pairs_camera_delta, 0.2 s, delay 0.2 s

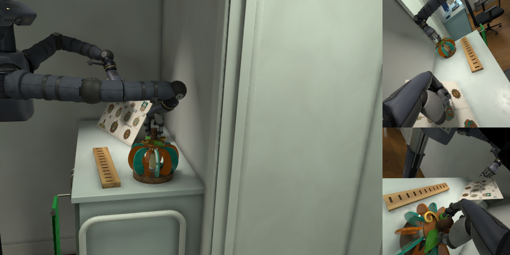R -150 25 1502, -5 96 28, -73 -23 64, 37, tips 15 21 124, 24 73 126, 6 73 125, -10 40 66, -21 39 60. L -405 -160 1914, -5 96 28, -61 -26 75, 0, tips 21 -44 80, 17 -48 125, 6 -43 74, -10 -40 66, -22 -39 59. Base. Camera 1592, 5 -96 -28

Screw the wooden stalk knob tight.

R: position x=+0 y=+0 z=+0 rotation rx=+0.0 ry=+0.8 rz=+0.3 grip=-14 thumb thumb_x=+0 thumb_y=+5 thumb_z=+0 index index_x=+0 index_y=-9 index_z=+0 middle middle_x=+0 middle_y=-8 middle_z=+0 ring ring_x=+0 ring_y=+0 ring_z=+0 little little_x=+0 little_y=+1 little_z=+0 | L: position x=+0 y=+0 z=+0 thumb thumb_x=+1 thumb_y=-1 thumb_z=+1 index index_x=+0 index_y=+0 index_z=+0 middle middle_x=+0 middle_y=+0 middle_z=+0 ring ring_x=+1 ring_y=+0 ring_z=+1 little little_x=+0 little_y=+0 little_z=+0 | base forward=+0 left=+0 turn_left=+0.0
